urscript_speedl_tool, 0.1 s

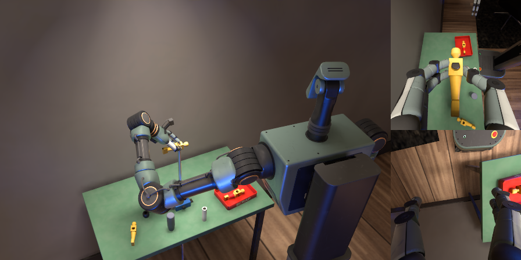R 466 1269 1297, 0 100 0, -95 0 -32, 126, tips 0 -75 146, 12 74 147, -12 74 147. L -74 1030 1192, 59 75 28, 40 3 -91, 18, tips 0 17 144, 12 -18 146, -12 -18 146. Base. Camera 1422, 0 62 78, 100 0 0

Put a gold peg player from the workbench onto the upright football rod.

speedl(in_tool([0.000, 0.000, 0.000, 0.00, 0.00, 0.00]), a=5) # right
rq_move(0) # right
set_thumb([0.000, 0.000, 0.000]) # right
set_index([0.000, 0.000, 0.000]) # right
set_middle([0.000, 0.000, 0.000]) # right
speedl(in_tool([-0.138, 0.006, 0.154, 0.00, 0.00, 0.00]), a=5) # left
rq_move(250) # left
set_thumb([0.000, 0.000, 0.000]) # left
set_index([0.000, 0.000, 0.000]) # left
set_middle([0.000, 0.000, 0.000]) # left
set_base([0.000, 0.000, 0.00])
